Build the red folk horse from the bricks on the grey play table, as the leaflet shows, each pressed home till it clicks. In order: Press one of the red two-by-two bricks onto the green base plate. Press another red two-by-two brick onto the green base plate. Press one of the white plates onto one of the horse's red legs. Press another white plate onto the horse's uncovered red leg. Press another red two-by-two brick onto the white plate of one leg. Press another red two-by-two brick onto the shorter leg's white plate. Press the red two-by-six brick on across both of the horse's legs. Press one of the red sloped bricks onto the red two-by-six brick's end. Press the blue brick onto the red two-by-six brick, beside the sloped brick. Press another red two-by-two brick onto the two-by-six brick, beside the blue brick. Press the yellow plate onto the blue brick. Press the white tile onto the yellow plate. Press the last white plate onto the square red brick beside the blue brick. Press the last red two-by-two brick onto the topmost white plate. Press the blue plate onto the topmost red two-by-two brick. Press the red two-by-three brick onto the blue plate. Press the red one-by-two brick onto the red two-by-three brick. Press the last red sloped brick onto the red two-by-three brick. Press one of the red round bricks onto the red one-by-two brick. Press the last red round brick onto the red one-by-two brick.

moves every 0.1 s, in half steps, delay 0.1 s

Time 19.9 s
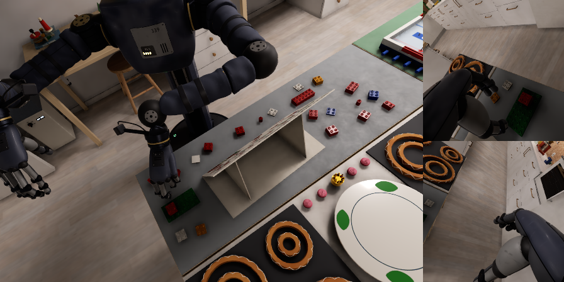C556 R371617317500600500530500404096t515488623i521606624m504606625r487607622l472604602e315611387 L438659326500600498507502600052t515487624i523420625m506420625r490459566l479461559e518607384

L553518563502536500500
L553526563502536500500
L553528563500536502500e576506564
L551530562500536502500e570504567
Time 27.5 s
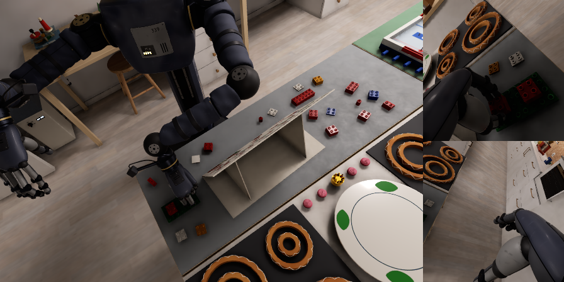C556 R371617317500600500530500404096t515488623i521606624m504606625r487607622l472604602e315611387 L442691322501600501446500584026t516476624i524434625m506434625r490457556l478458551e498622377

hold
hold
hold
L502502502498502500500t503470490i498516495m499513495
L504504501498502502500t503464486i497519493m499516493
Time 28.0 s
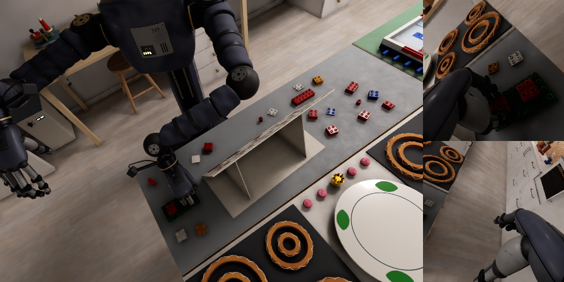C556 R371617317500600500530500404096t515488623i521606624m504606625r487607622l472604602e315611387 L441691322501600500447500585026t516475624i524435625m506434625r490457556l478458551e498623377

L504506501t504463486m499517493
L502504502i497520493
L500506500
L498508500
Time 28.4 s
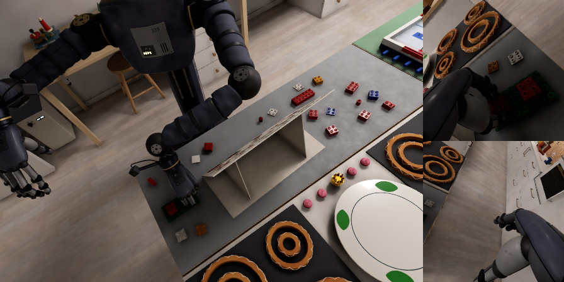C556 R371617317500600500530500404096t515488623i521606624m504606625r487607622l472604602e315611387 L442692322500600500447500585025t515475624i524435625m506435625r490457556l478458551e499623378

L498512500
L500520500
L500526500502500502500
L500528500
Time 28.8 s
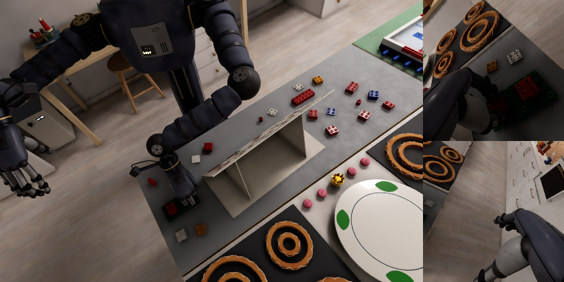C556 R371617317500600500530500404096t515488623i521606624m504606625r487607622l472604602e315611387 L442694322499600499447500585025t515475624i524435625m506435625r490457556l478458551e499624378

L500528502
L500526500
L500518500
L500510502
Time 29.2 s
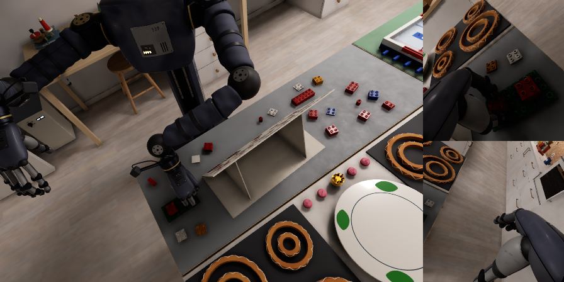C556 R371617318500600500530500404096t515488623i521606624m504606625r487607622l472604602e315611387 L442694322499600500447500585025t515475624i524435625m506435625r490457556l478458551e499625378

L500510502
L500510502500500498500
hold
hold
